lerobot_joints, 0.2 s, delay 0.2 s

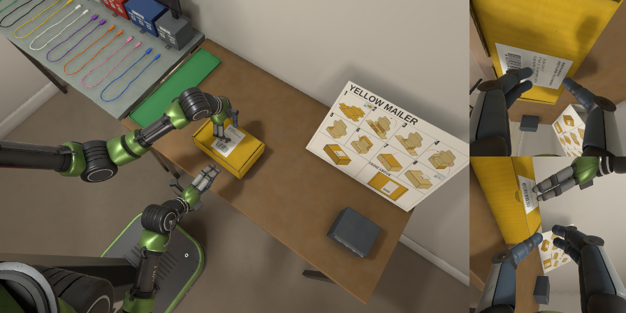R joints -26 -30 130 -22 -61 32, 464 -148 932, 99 -4 -11, 11 -1 99, 15, tips 0 -16 145, 12 15 146, -12 15 147. L joints -28 26 86 -10 -69 -140, 629 -86 904, 3 -31 -95, 99 10 0, 47, tips 0 32 145, 12 -32 147, -12 -32 147. Torso joints 607. Base. Camera 293 -381 1757, 29 24 -93, 61 -79 -2
{"right_j1.pos": -26.2, "right_j2.pos": -30.5, "right_j3.pos": 130.1, "right_j4.pos": -22.1, "right_j5.pos": -61.1, "right_j6.pos": 32.4, "right_grip.pos": 12, "right_thumb_x.pos": 0.0, "right_thumb_y.pos": -16.5, "right_thumb_z.pos": 145.4, "right_index_x.pos": 11.5, "right_index_y.pos": 15.1, "right_index_z.pos": 146.4, "right_middle_x.pos": -11.5, "right_middle_y.pos": 15.2, "right_middle_z.pos": 146.9, "left_j1.pos": -27.6, "left_j2.pos": 25.7, "left_j3.pos": 85.8, "left_j4.pos": -9.8, "left_j5.pos": -69.3, "left_j6.pos": -139.9, "left_grip.pos": 37, "left_thumb_x.pos": 0.0, "left_thumb_y.pos": 32.4, "left_thumb_z.pos": 145.1, "left_index_x.pos": 11.5, "left_index_y.pos": -31.9, "left_index_z.pos": 146.7, "left_middle_x.pos": -11.5, "left_middle_y.pos": -31.9, "left_middle_z.pos": 146.6, "t1.pos": 607.2, "forward.pos": 0.0, "left.pos": 0.0, "turn_left.pos": 0.0}

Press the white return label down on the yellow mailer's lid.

{"right_j1.pos": -26.1, "right_j2.pos": -30.4, "right_j3.pos": 130.0, "right_j4.pos": -22.1, "right_j5.pos": -61.1, "right_j6.pos": 32.4, "right_grip.pos": 12, "right_thumb_x.pos": 0.0, "right_thumb_y.pos": -16.4, "right_thumb_z.pos": 145.0, "right_index_x.pos": 11.5, "right_index_y.pos": 15.2, "right_index_z.pos": 146.3, "right_middle_x.pos": -11.5, "right_middle_y.pos": 15.1, "right_middle_z.pos": 147.0, "left_j1.pos": -29.1, "left_j2.pos": 21.2, "left_j3.pos": 91.1, "left_j4.pos": -10.8, "left_j5.pos": -70.3, "left_j6.pos": -138.6, "left_grip.pos": 38, "left_thumb_x.pos": 0.0, "left_thumb_y.pos": 32.2, "left_thumb_z.pos": 145.2, "left_index_x.pos": 11.5, "left_index_y.pos": -32.0, "left_index_z.pos": 147.2, "left_middle_x.pos": -11.5, "left_middle_y.pos": -32.1, "left_middle_z.pos": 146.6, "t1.pos": 607.4, "forward.pos": -0.1, "left.pos": 0.1, "turn_left.pos": 0.0}
